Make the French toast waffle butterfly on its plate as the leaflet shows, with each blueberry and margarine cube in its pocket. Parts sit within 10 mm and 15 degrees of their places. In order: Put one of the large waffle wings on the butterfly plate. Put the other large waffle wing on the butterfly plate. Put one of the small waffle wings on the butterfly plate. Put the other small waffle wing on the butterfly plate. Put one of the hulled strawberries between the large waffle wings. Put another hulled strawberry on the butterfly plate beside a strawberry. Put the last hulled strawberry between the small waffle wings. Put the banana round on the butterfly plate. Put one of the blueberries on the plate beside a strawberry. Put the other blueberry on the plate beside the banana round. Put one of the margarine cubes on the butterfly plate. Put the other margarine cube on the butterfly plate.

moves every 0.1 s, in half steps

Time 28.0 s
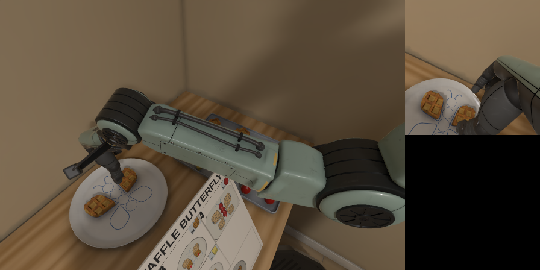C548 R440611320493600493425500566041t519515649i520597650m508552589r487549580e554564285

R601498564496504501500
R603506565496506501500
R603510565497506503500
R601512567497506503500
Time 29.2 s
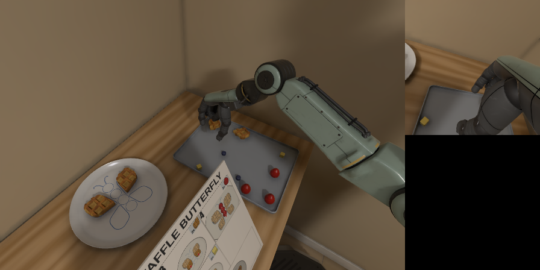C548 R507617363483598487437500578041t519515649i520597650m508552589r487549580e592574282

R597522565497512503500
R597524565497512503500
R596524564497512503500
R593528561499512501500
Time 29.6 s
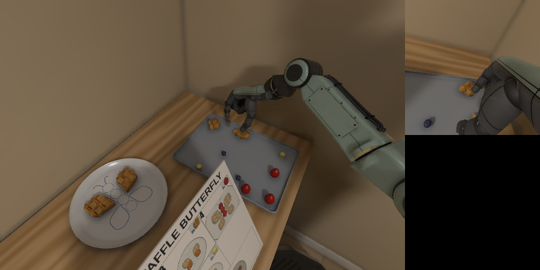C548 R529622377479597486445500583041t519515649i520597650m508552589r487549580e595574284

R581530553499510501500
R565530543500506503500
R544530530500504503500
R526530516
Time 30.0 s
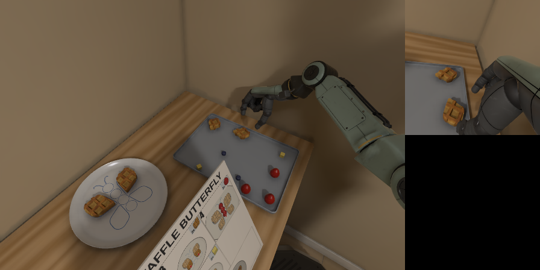C548 R547630388474596485450500587041t519515649i520597650m508552589r487549580e596574288

R511520509
hold
hold
hold
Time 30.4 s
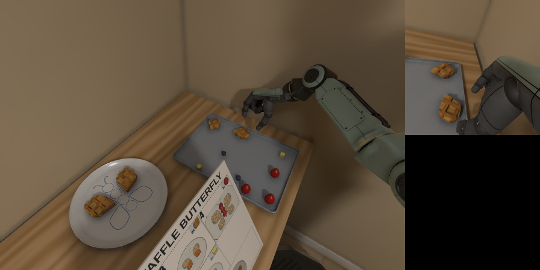C548 R548632389475596486450500587041t519515649i520597650m508552589r487549580e596574289

hold
R487504493496500507500t500503500i500497500
R475510485491500514500
R471520481488498519500t501513499i501488499m500500498r500500498
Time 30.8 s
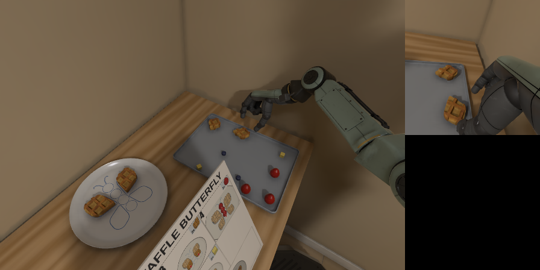C548 R546633388471594484450500587039t519516649i520595650m508552589r487549580e596574289

R472530482487498521500t500502500i500499500m500501500r500500501
R482538490491500517500r500500501
R493538496494500511500r500500501
R499530499m500500501
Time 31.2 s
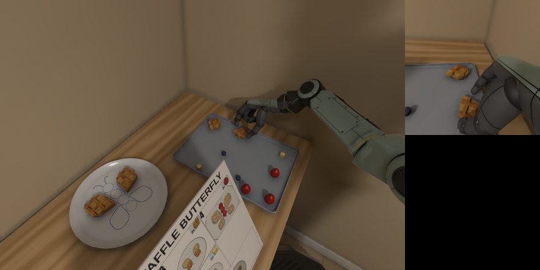C548 R540641384459588475449500586035t519519649i520593650m508553589r487548580e596573292

R500522500
hold
hold
hold
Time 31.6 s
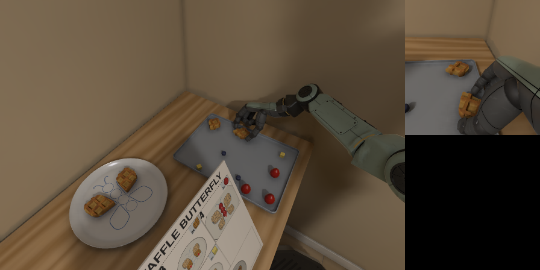C548 R540643385458587475449500586036t519519649i520594650m508553590r487549580e596573293

hold
Rt500504500i500497500
Rt500506500i500495500
hold
Rt500505500i500495500
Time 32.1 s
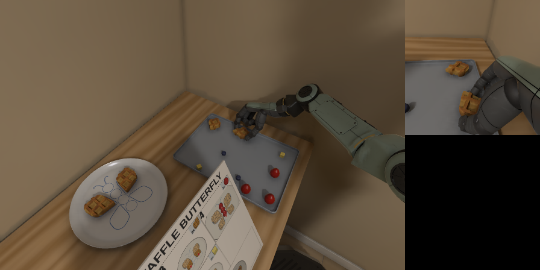C548 R540643384458587475449500586029t519524649i520590650m508553590r487549580e596573293

Rt500504500i500496500
Rt500501500i500499500
Rt500504499i500496499m500500498r500500498
Rt500506499i500495499m500500496r500500496
R500492500t500507499i500493499
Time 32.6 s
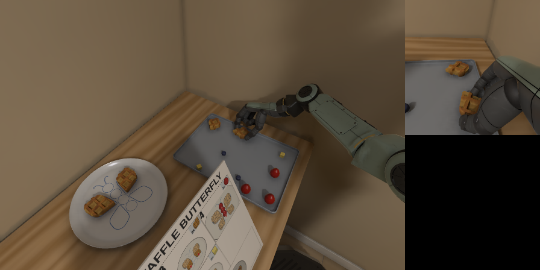C548 R540643384458587475449500586026t519525649i520588650m508553587r487549577e596573293

R500474500m500500496r500500496
R496456496t501506499m500500496r500500497
R486442491m500500496r500500497
R465442478500494500500m500500496r500501497
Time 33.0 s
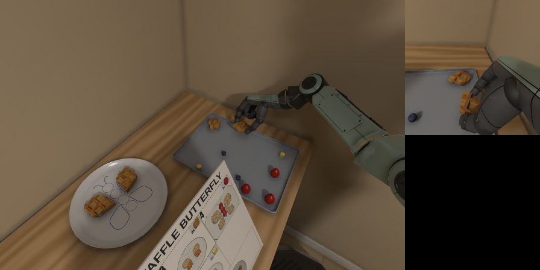C548 R539634384458588476449500586025t519526649i519587650m508553583r487549574e596573290

R439456459499488501500
R419472447499486501500m500500497r500501497
R414484444499484501500
R411490441499482501500
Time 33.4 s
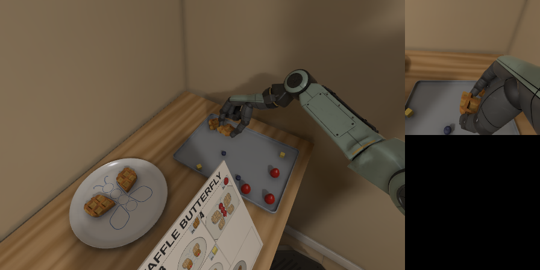C548 R520627371462587470439500580024t519527649i519587650m508553579r487550570e594574286

R411496441499482501500t500506499i501494499m500501499r500501499
R411498441498484504500
R410500439498484504500
R410500439497484503500
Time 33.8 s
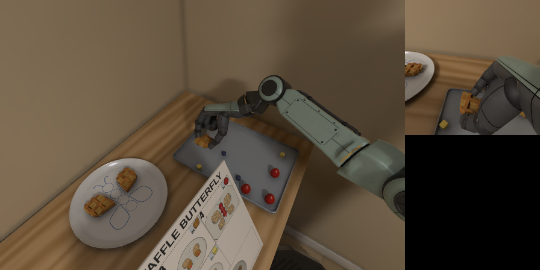C548 R501627357465587465430501571024t519527648i520586649m508554578r487551569e591574286

R411500441497486503500
R411500441500486503500
R411502441498486504500
R412504442497488503500
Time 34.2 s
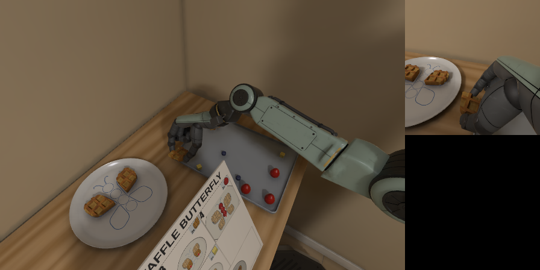C548 R481627344468586460422500563024t519527648i520586649m508554578r487551569e584573288

R414508444497490503500
R421510448498490504500
R433514456500492503500
R450518467499494501500
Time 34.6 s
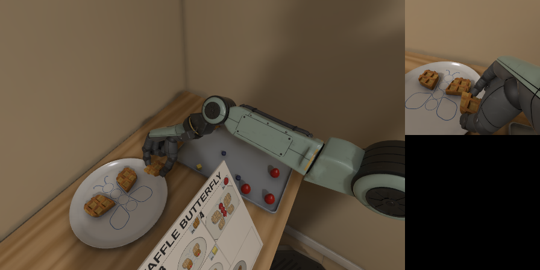C548 R466629334470585457418500558024t519527648i520586649m508554578r487551569e576571290

R469524479
R486522491
R496510498
hold
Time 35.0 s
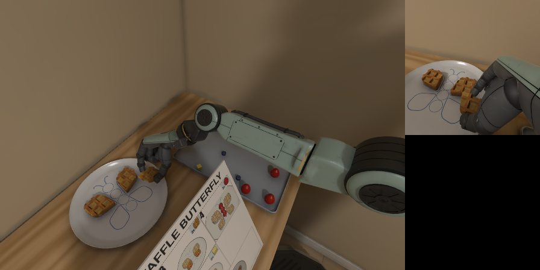C548 R461633331471585456417501556024t519527648i520586649m508554578r487551569e573570291

hold
R492502486
R480506470500502500500
R474514461
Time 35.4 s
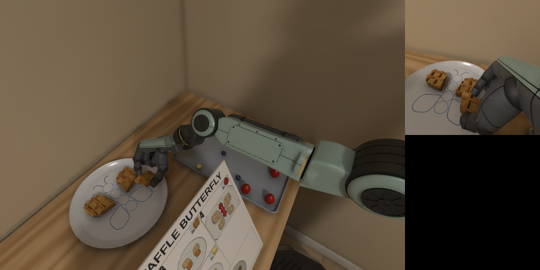C548 R459634328470585456418500557024t519527648i520586649m508554578r487551569e572570290

R476520460501502501500
R482528470
R492536483499502501500
R497530494499502501500
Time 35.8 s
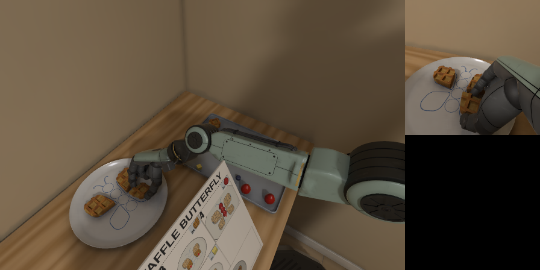C548 R455640321469585457419500558024t519527648i520586649m508554578r487551569e570569289

R500522500
R501512501
hold
R500500500
hold
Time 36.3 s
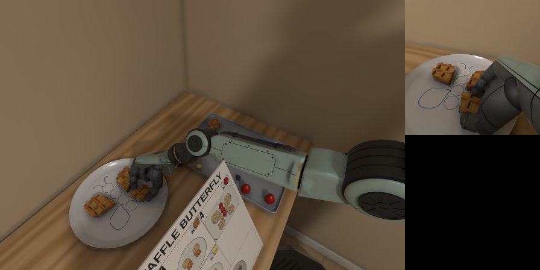C548 R455643321469585457419500558024t519527648i520586649m508554578r487551569e569569289

Rt501504500i501496500
Rt500501500i500499500
Rt500499500i500501500
hold
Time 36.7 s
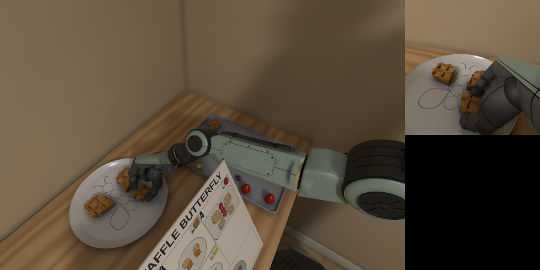C548 R455643321469585457419500558025t519526649i520587650m508554578r487551569e569569289

Rt500499500i500501500
Rt500499500i500501500
Rt500498500i500502500
Ri500501500
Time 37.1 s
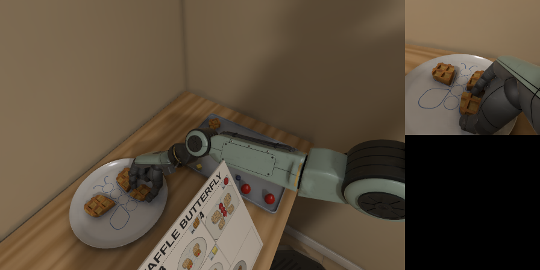C548 R455643321469585457419500558028t519525649i520589650m508554578r487551569e569569289

hold
R500498500
R500496500
R500482500
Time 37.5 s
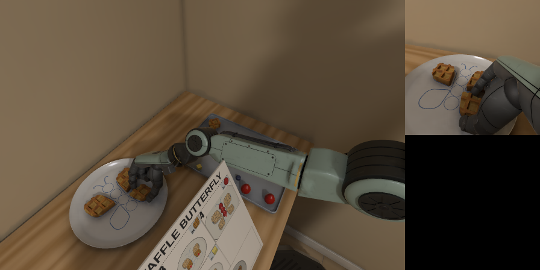C548 R455642321469585457419500558029t519524649i520589650m508554578r487551569e570569289

R500462500
R501442501t500499500m500500502r500499502
R501426504500502500500m500499506r500498506
R502408514501504499500m500499508r500499507
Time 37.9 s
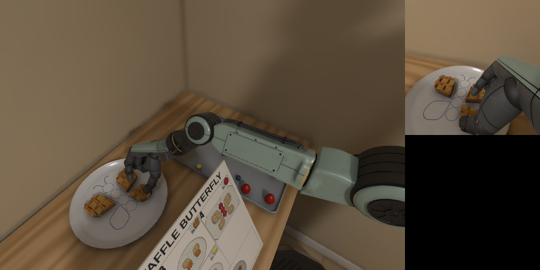C548 R455628322468585458420499560029t519523649i520589650m508553582r487549573e573570287

R502398526500508497500t501499500i500501500m500499508r500499507
R502394540500512497500m500500506
R503394550501516499500m500500503r500499503
R505400561503520497500m500500502
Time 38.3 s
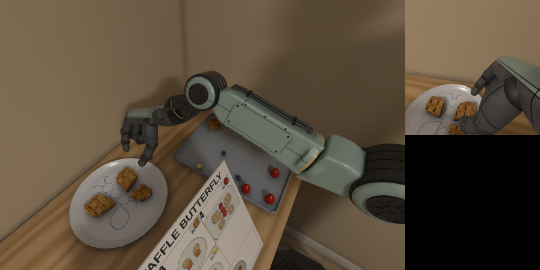C548 R456607330465586462426500567030t519523649i520590650m508552589r487548578e573570288

R506406571503522497500
R506412579503526494500
R506418585503530494500
R506424588504532493500
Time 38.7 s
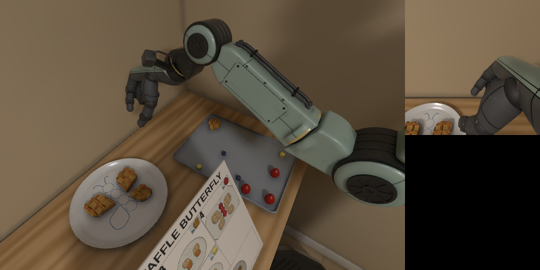C548 R458586350461588473443500582030t520523649i520590650m508552589r487548579e567567294

R507428592506534492500
R506432596505536490500
R507436598505540490500
R509440599506542489500
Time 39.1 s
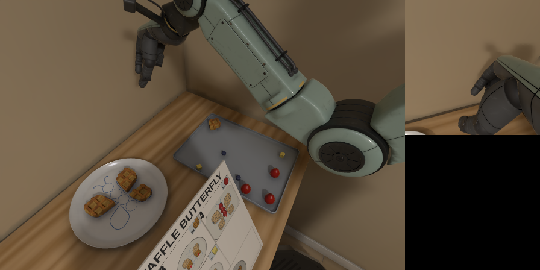C548 R460571371461591487469500595030t520523649i520590650m508552589r487548579e558561303

R513442601505542487500
R520448602502546484500
R528456603503548483500
R543472597502550482500
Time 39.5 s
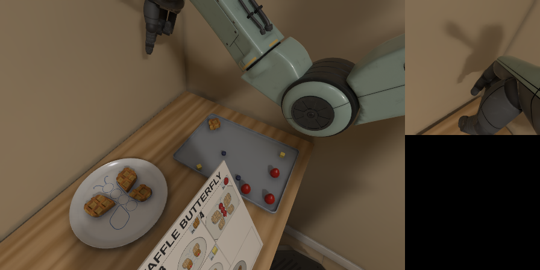C548 R466561394469595501504501600030t520523649i520590650m508552589r487548579e547549314

R560494587499554482500
R575528556498554480500
R583556524495554477500
R582574497492552477500
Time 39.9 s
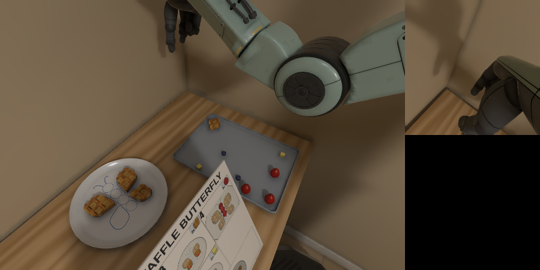C548 R483569405485599506544501590030t520523649i520590650m508552589r487548579e543544319

R576582481491552479500
R573586472488552478500
R569584471484552480500
R566580474482552484500
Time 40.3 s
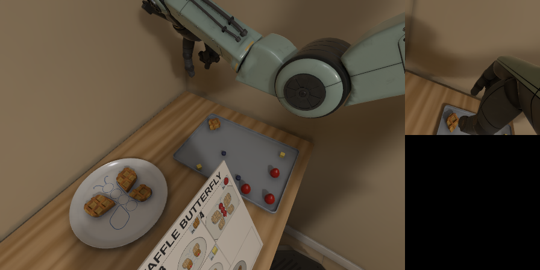C548 R500587398500600499576501565030t520523649i520590650m508552589r487548579e544544319

R560574476482548484500
R550564480483542488500
R541552486486536491500
R529540489489528494500
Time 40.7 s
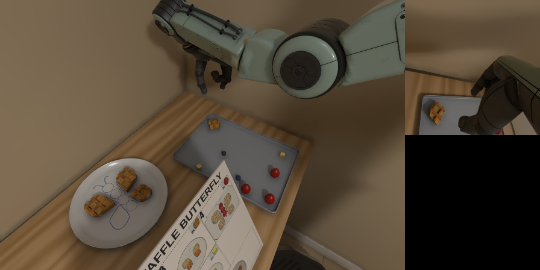C548 R511601394506599487592500539030t520523649i520590650m508552589r487548579e543539325

R519530493492520497500
R510516496
R501504499497502500500
hold
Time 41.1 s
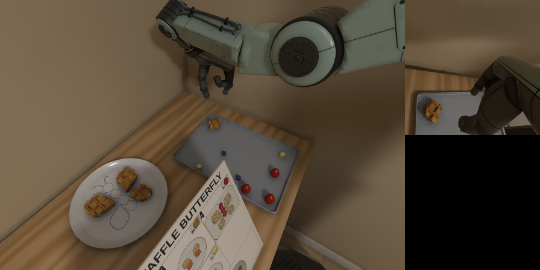C548 R512604393505599484594500533030t520523649i520590650m508552589r487548579e542536328

hold
hold
R500508500e500508500
R500522500e500520500
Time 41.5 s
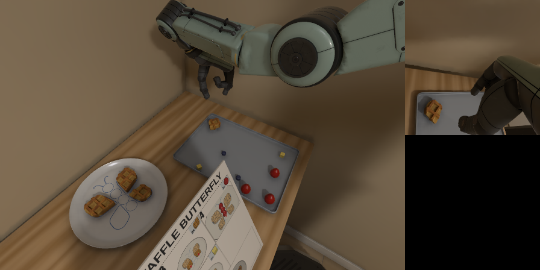C548 R512605393505598483594500533030t520523649i520590650m508552589r487548579e542536328

R500536500e500532500
R500546500e499536501
R500544500e499536501
R500538500e499536501
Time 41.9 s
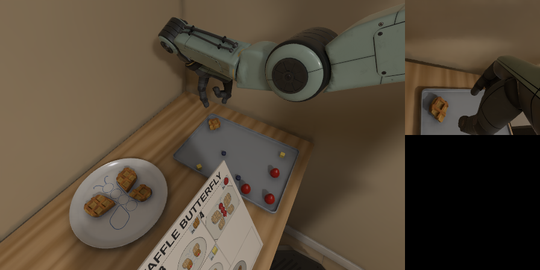C548 R512615393506598483594500533030t520523649i520590650m508552589r487548579e542543328

R500536500e500538500
R500536500e500540500
R500540500e500540500
R500540500e500540500
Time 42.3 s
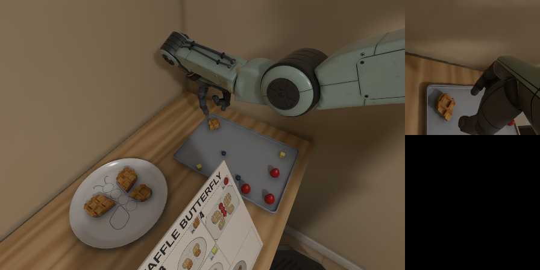C548 R512624393505598483594500533030t520523649i520590650m508552589r487548579e542552328

R500538500e500540500
R500538500e500540500
R500534500e500540500
R500522500e501540499
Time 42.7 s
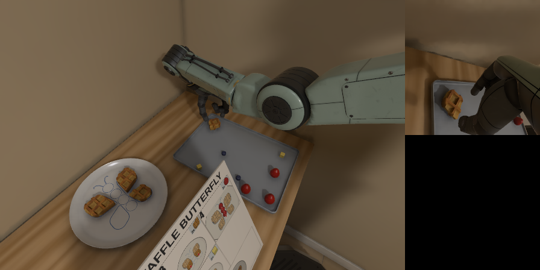C548 R512631393505598483594500533030t520523649i520590650m508552589r487548579e542561328

hold
R500502500
hold
hold
hold
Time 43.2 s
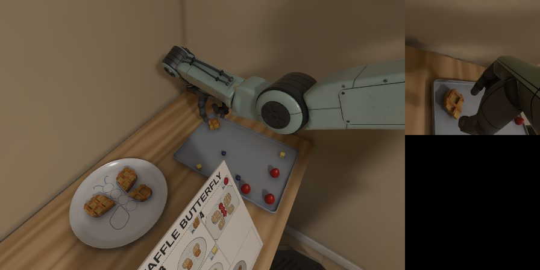C548 R512632393505598484594500533030t520523649i520590650m508552589r487548579e542564328

R505514509503500500500
R511530517504498502500
R509538516504498502500
R507540510504500502500
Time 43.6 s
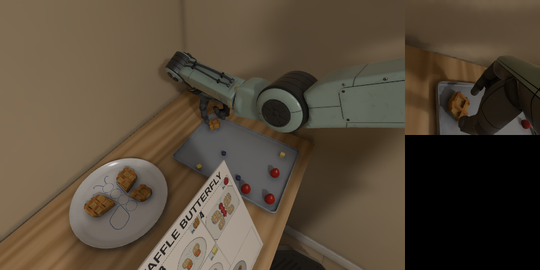C548 R514638396505599486594500534030t520523649i520590650m508552589r487548579e542563329

R501534504
R500524500
R500512500
hold
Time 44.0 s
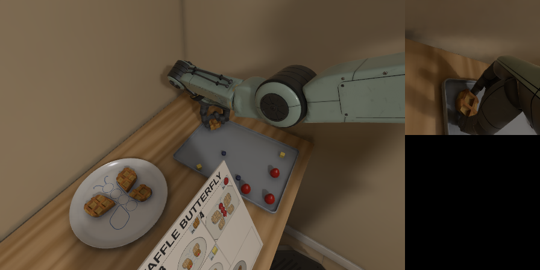C548 R514643396505599487594500534030t520523649i520590650m508552589r487548579e541561330

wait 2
Rt500502500i500499500
Rt500505500i500496500
hold
Rt500499500i500501500
Rt500503500i500497500m500500499
Rt500505499i500494499m500500496r500500497
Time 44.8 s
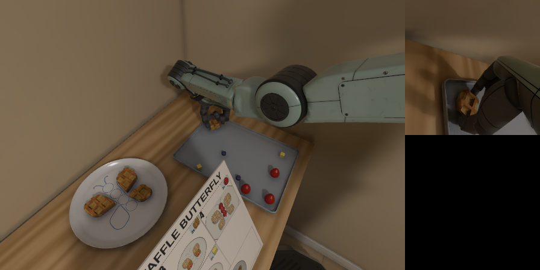C548 R514643396505599487594500534028t520524649i520590650m508552589r487548579e541561330

Rr500500496
Rt500507499i500494499m500500496
Ri501494499m500500496r500500497
Rm500500496r500500497
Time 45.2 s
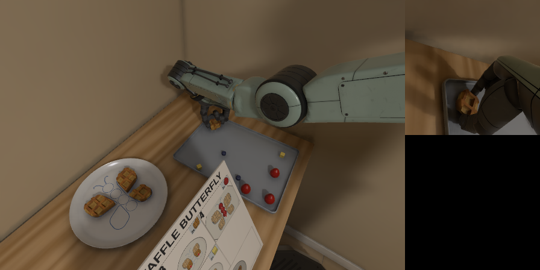C548 R514643396505599487594500534025t519526649i519588650m508552584r487548575e541561330

Rm500500496r500500497
Rm500500496r500501497
R500492500e500492500
R500478500e500478500
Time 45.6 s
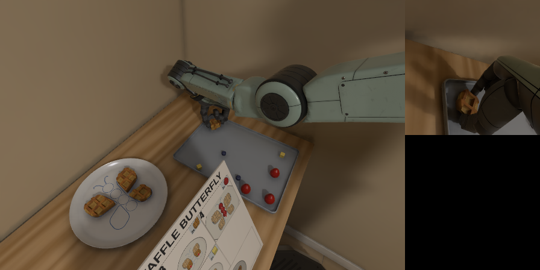C548 R514642396505599487594500534024t519527649i520587649m508552579r487549571e541560330

R500464500m500501499r500501498e500466500
R501454499e503466497
R501450499e503466497
R500454500e501462499
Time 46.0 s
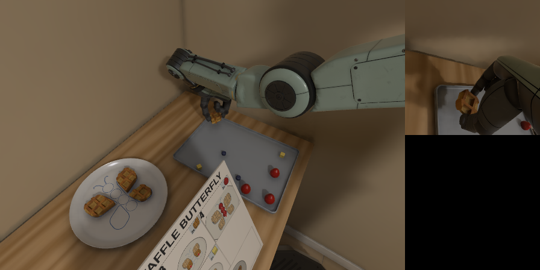C548 R514633396504599487594500534024t519527648i520587649m508553578r487550570e542553330

R500458500e500460500
R500460500e500460500
R500462500e499458501
R500462500e499458501
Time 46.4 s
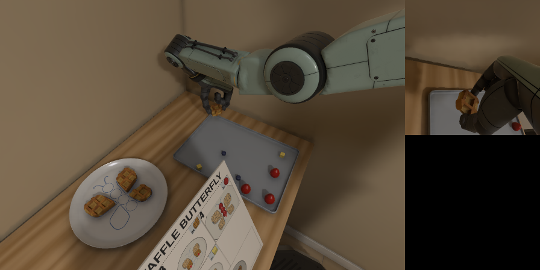C548 R514624396505599487594500534024t519527648i520586649m508553578r487550570e542544330

R500462500e500460500
R501462499e500462500
R501468499e497454503
R500482500e496460504
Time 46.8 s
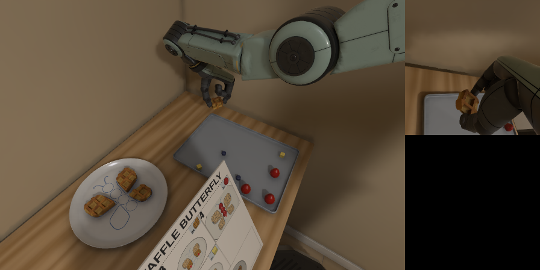C548 R514615396505599487594500534024t519527648i520586649m508553578r487550570e542535330

Re497484503
hold
hold
hold
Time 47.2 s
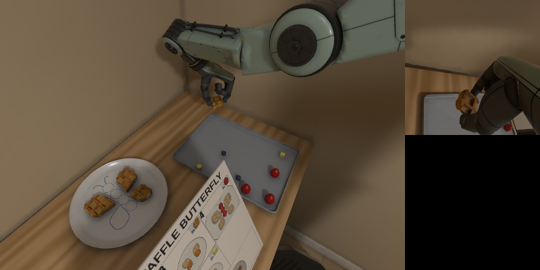C548 R514615396505599487594500534024t519527648i520586649m508553578r487550569e541533330

hold
R499484499500490500500
R497470497500480500500
R493464490500474500500
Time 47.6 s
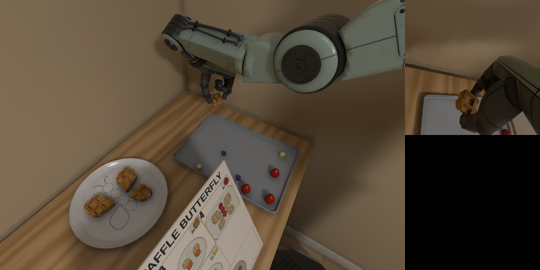C548 R514612396505599487591500541024t519527648i520586649m508553578r487550569e544538327

R488460484500470500500
R481460477501464499500
R473464465500456497500
R463468455499450499500
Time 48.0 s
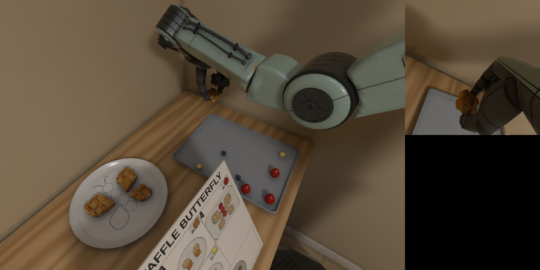C548 R510603391509599489577500564024t519527648i520586649m508553578r487550569e548548317

R458476449500446500500
R453484445500442500500
R454492442500442500500t501505499r500501500
R454496442500442500500
